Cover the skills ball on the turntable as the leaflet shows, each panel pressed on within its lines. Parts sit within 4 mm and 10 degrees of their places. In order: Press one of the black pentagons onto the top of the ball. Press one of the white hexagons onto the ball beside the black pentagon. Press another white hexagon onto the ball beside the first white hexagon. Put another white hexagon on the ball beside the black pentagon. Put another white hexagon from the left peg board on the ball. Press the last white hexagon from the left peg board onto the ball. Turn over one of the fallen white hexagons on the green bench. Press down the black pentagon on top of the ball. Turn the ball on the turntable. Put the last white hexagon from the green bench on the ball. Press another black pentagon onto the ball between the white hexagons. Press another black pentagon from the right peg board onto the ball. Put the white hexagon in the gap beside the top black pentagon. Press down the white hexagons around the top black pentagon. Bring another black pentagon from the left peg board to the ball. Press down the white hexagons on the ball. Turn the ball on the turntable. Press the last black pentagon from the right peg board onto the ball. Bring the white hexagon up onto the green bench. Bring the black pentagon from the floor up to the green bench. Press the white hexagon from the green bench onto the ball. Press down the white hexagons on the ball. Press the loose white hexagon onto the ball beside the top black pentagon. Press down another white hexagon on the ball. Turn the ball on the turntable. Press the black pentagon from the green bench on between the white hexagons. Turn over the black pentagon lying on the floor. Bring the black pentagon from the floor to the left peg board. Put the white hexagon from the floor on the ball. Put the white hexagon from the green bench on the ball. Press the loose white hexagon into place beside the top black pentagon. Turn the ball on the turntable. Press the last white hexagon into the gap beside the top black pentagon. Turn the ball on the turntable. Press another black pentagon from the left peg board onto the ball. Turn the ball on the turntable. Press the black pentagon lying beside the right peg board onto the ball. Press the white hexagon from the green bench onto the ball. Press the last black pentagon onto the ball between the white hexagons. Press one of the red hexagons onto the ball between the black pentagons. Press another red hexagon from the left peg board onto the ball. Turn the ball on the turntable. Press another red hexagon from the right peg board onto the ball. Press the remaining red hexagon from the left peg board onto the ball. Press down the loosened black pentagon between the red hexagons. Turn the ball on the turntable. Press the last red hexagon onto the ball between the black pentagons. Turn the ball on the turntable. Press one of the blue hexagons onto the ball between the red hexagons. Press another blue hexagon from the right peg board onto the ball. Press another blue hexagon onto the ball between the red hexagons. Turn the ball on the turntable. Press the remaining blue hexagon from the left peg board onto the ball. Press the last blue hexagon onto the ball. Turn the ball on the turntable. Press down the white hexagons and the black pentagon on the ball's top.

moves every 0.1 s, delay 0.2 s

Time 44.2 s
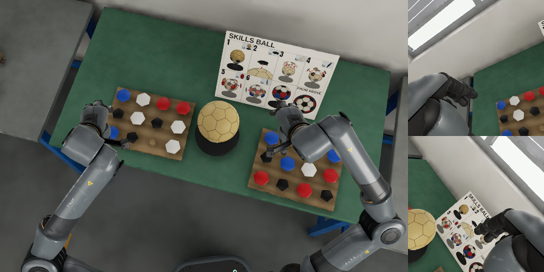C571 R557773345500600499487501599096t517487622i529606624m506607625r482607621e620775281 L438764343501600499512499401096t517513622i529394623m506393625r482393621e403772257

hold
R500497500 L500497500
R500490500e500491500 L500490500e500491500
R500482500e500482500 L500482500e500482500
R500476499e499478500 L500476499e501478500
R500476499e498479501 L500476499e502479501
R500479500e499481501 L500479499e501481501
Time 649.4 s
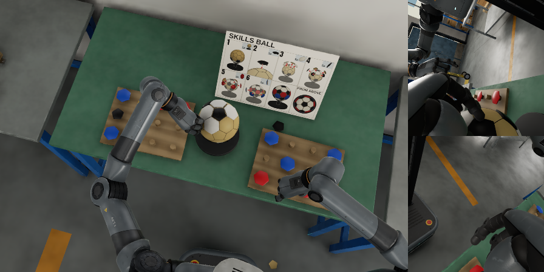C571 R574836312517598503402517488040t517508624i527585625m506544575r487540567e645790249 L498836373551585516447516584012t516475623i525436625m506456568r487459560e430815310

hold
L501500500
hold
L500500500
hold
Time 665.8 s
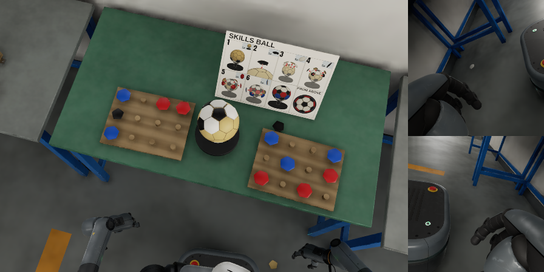C571 R613978264479594473421500561040t517508624i527585625m506544575r487540567e646856225 L421958299500600500408500462040t517493624i527416625m506456575r487460566e399870214

R500518500e500518500 L500518500e500519500
R500518500e500518500 L500518500e500518499
R500518500e500518500 L500518500e500518499
R500519500e500519500 L500519500e500519500
R500520500e500520500 L500520500e500519500
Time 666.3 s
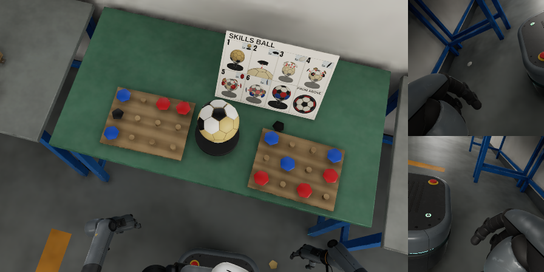C571 R613988264479594473421500561040t517508624i527585625m506544575r487540567e646866225 L421968300500600500408500462040t517493624i527416625m506456575r487460566e399881214

R500518500e500519500 L500518500e500518500
R500518500e500518500 L500518500e500518500
R500518500e500518500 L500518500e500518500
R500518500e500518500 L500518500e500518500
R500517500e500517500 L500517500e500518499
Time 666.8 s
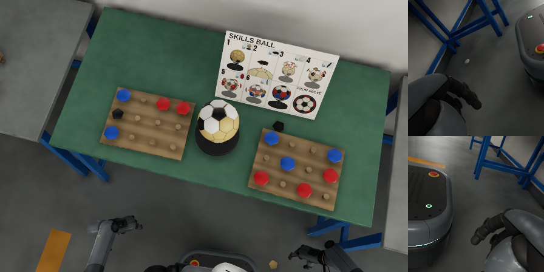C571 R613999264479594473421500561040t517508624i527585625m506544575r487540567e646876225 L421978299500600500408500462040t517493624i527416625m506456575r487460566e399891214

R500518500e500518500 L500518500e500519499
R500520500e500520500 L500520500e500520500
R500520500e500520500 L500520500e500520500
R500519500e500519500 L500519500e500519500
R500517500e500517500 L500517500e500518499
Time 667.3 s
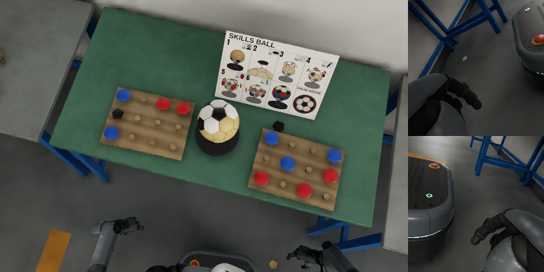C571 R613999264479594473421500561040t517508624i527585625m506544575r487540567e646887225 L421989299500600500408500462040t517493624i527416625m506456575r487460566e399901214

R500515500e500515500 L500515500e500517499
R500511500e500511500 L500511500e500514499
R500508500e500508500 L500508499e500509499
L500505500
R500502500
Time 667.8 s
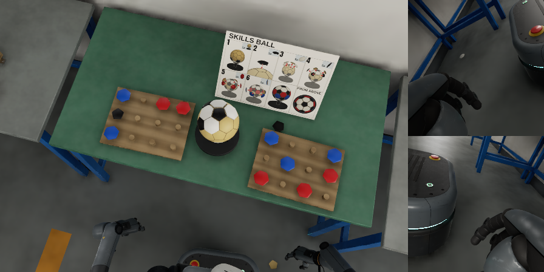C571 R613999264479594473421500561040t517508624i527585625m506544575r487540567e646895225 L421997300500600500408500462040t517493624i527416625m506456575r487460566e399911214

hold
hold
hold
R500501500e500501500 L500501499e500502499
R500506500e500506500 L500506499e500507499
R500514500e500514500 L500514500e500514500
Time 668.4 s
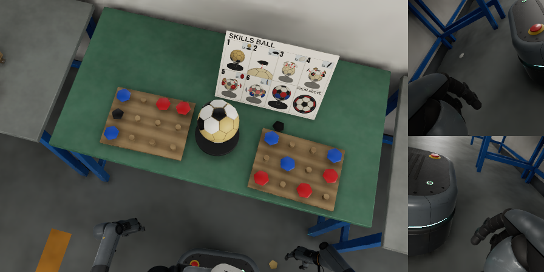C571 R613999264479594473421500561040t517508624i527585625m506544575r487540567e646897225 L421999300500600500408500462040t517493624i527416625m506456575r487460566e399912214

R500521500e500521500 L500521501e500519501
R500526500e500526500 L500526500e500522502
R500524500e500524500 L500523500e500522501
R500521500e500521500 L500521500e500521500
R500520500e500520500 L500521500e500521500
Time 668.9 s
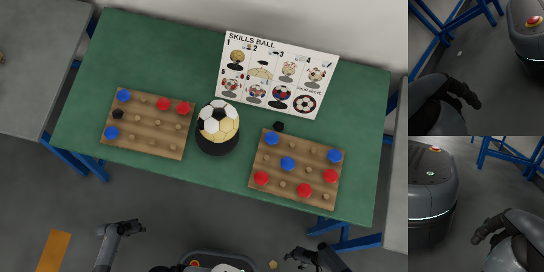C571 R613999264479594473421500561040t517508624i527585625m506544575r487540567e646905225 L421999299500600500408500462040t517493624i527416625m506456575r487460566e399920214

R500520500e500520500 L500521500e500521500
R500520500e500520500 L500520500e500520499
R500520500e500520500 L500519500e500520499
R500517500e500517500 L500516500e500519499
R500509500e500509500 L500510500e500513498
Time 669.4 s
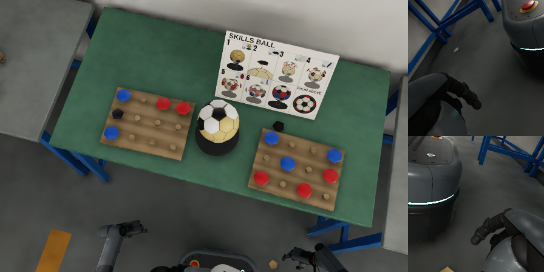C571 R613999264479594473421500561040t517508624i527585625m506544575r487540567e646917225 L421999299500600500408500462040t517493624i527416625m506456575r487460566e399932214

hold
hold
L500500500
hold
hold
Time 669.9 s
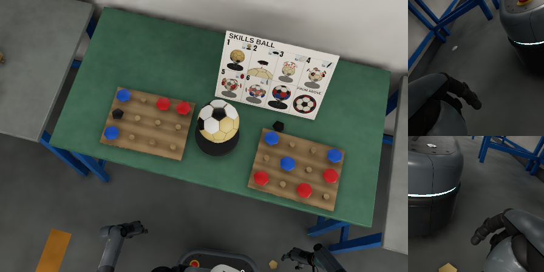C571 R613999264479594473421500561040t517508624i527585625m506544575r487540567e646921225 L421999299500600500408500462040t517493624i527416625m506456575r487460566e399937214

Rt500499500i500501500
Rt500495501i501506501m500501511
Rt500488500i501514500m500512532
Rt500484499i501515499m500540546
Rt500486498i501514498m500559537
Rt500490498m500551517
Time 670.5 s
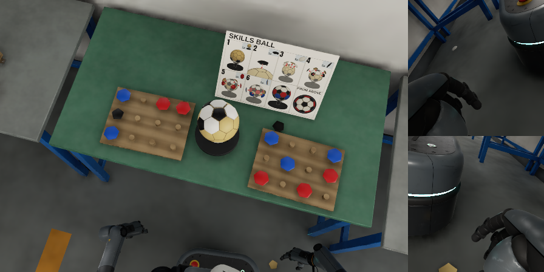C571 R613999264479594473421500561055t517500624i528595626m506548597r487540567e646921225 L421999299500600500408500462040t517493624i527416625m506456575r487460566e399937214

Rm500524502
Rm500510499
hold
R499502500501499500500t500505502i500495501m500495500
R498504500501497500500t500511502i499490501m500488500
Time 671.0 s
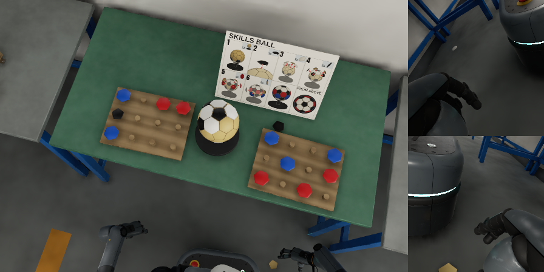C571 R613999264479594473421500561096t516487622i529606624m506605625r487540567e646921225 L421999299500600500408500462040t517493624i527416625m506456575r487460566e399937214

R496507500502493499500t500511502i499488501m500488500
R494509499503490499500t500512501i499488500m500488500
R491513499505487499500i499488500m500488500
R490516499506484498500t500504499i499489500m500488500
R488518499506482498500t500504498i499489500m500489500
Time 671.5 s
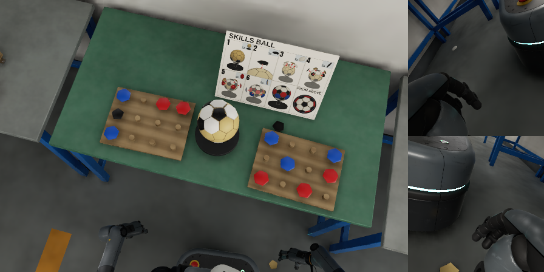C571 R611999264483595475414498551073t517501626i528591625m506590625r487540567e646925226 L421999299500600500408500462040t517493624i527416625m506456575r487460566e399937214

R488519498506481498500t500507499i500495500m500495500
R488520498507480498500t500510500i500495500m500496500
R487520499507480498500t500502500i500499500m500499500
R488520498507480498500t500503500i500496499m500496499r500500499
R489519498507481498500i500499500m500499500r500500499
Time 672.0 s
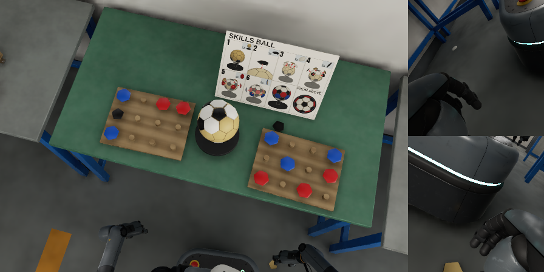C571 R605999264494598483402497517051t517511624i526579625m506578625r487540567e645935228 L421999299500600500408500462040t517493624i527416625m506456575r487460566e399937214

R489518498506482498500t500505500i500499500r500499500
R489517499506483498500t500505500r500500501e495514509
R491515499506485498500t500503500i500498500m500499500r500500501
R493513498505487498500t500506499i500496499m500497499r500501498
R493511498504489499500t500501500i500501500m500501500r500500499
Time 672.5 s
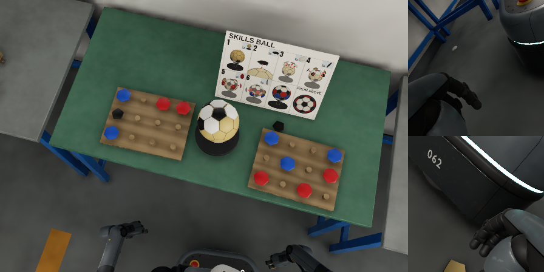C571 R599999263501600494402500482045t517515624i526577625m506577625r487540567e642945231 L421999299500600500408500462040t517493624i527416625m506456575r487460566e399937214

R494509499503490499500i500502500m500501500
R496507500502493499500r500500501
R497505500501496499500
R499503500501497499500
hold
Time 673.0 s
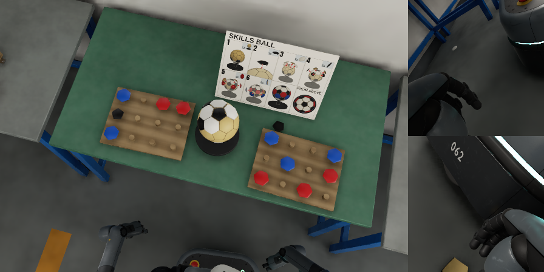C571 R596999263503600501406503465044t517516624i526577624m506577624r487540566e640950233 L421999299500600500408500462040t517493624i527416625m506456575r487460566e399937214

hold
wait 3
R502503497500498500500
R504507495500496500500
R503509497
R500508500
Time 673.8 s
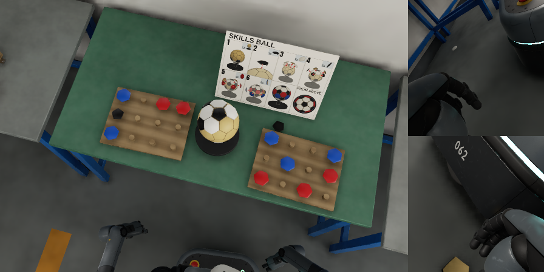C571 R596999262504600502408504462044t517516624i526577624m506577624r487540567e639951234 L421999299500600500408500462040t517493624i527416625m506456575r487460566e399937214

R499506500
R499505500
R499504500
R500503500
hold
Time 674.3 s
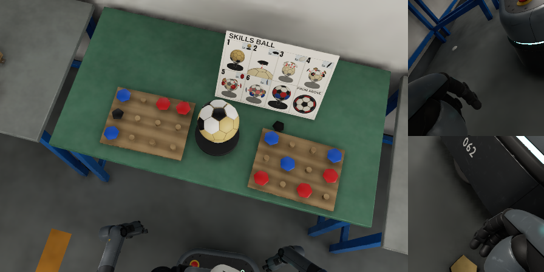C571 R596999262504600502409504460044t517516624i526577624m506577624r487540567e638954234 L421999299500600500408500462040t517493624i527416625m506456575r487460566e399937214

hold
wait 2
R499501500
R499502501
hold
R500501500
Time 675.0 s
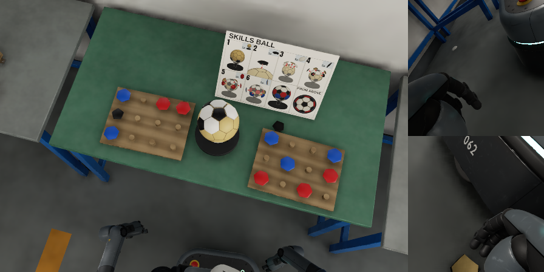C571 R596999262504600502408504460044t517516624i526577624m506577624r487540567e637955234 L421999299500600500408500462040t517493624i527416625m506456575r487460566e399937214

R500502500
R499502500
R499502500
R500502500
R500502500
